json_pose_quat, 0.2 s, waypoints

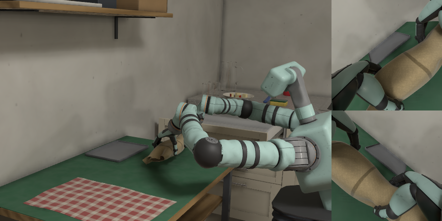R 640 71 884, 0 18 -98, 100 0 0, 36, tips 13 14 104, 18 61 105, 4 64 104. L 640 195 884, 0 -18 -98, -100 0 0, 56, tips 13 -3 105, 18 -71 105, 4 -72 105. Base. Camera -64 1600 1369, 44 -87 -20, -89 -46 3
{"right": {"position": [0.640, 0.071, 0.884], "rotation": [0.061, -0.704, -0.704, -0.064], "gripper": 0.036, "thumb": [0.013, 0.014, 0.104], "index": [0.018, 0.061, 0.105], "middle": [0.004, 0.064, 0.104]}, "left": {"position": [0.640, 0.195, 0.884], "rotation": [0.061, 0.705, -0.704, 0.063], "gripper": 0.056, "thumb": [0.013, -0.003, 0.105], "index": [0.018, -0.071, 0.105], "middle": [0.004, -0.072, 0.105]}, "base": [0.000, 0.000, 0.000]}

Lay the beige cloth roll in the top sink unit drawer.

{"right": {"position": [0.639, 0.071, 0.893], "rotation": [0.062, -0.704, -0.705, -0.064], "gripper": 0.021, "thumb": [0.014, 0.031, 0.101], "index": [0.017, 0.047, 0.102]}, "left": {"position": [0.639, 0.195, 0.893], "gripper": 0.041, "thumb": [0.014, -0.022, 0.104], "index": [0.017, -0.057, 0.104]}}
